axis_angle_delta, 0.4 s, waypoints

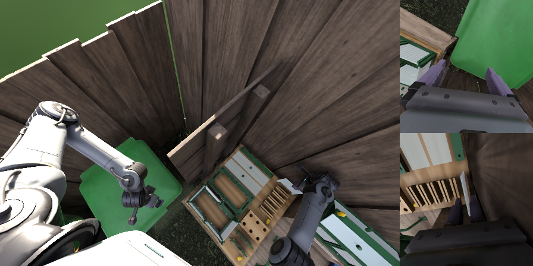R 521 -402 145, 0 0 -100, 95 -31 0, 20. L 110 230 235, 0 0 -100, 0 100 0, 94. Base. Camera 212 28 1019, 35 19 -92, 48 -88 0

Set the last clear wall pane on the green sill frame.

right position: 0.0 0.1 -3.5
left position: 0.0 0.0 0.0
